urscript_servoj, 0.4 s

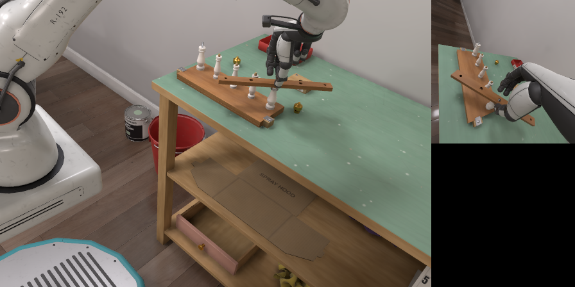R joints 25 36 78 23 74 -114, 709 -138 946, 2 3 -100, 65 76 3, 34, tips 21 39 176, 34 95 178, 9 95 178, -14 57 94, -30 55 85. Torso joints 476. Camera -98 -655 1462, 58 50 -64, 72 -69 11
servoj([0.4280, 0.6220, 1.3581, 0.3961, 1.2849, -1.9889])
rq_move(191)
set_thumb([0.021, 0.039, 0.176])
set_index([0.034, 0.095, 0.178])
set_middle([0.009, 0.095, 0.178])
set_ring([-0.014, 0.057, 0.094])
set_little([-0.030, 0.055, 0.085])
set_torso([0.476])

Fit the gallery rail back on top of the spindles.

servoj([0.4282, 0.6350, 1.3749, 0.4174, 1.2577, -2.0033])
rq_move(212)
set_thumb([0.021, 0.045, 0.177])
set_index([0.034, 0.089, 0.179])
set_middle([0.009, 0.087, 0.178])
set_ring([-0.014, 0.057, 0.093])
